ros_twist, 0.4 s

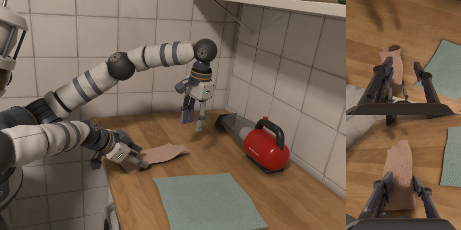R 343 299 933, 26 76 -60, 84 -48 -25, 48. L 458 431 1034, -7 4 -100, 87 -49 -8, 49. Camera 753 -430 1428, -36 85 -38, 90 42 8

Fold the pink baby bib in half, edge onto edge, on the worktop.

right_twist: {linear: {x: 0.004, y: -0.005, z: 0.033}, angular: {x: 0.00, y: 0.00, z: 0.00}}
right_gripper: {position: 0.048}
left_twist: {linear: {x: 0.000, y: 0.000, z: 0.000}, angular: {x: 0.00, y: 0.00, z: 0.00}}
left_gripper: {position: 0.049}
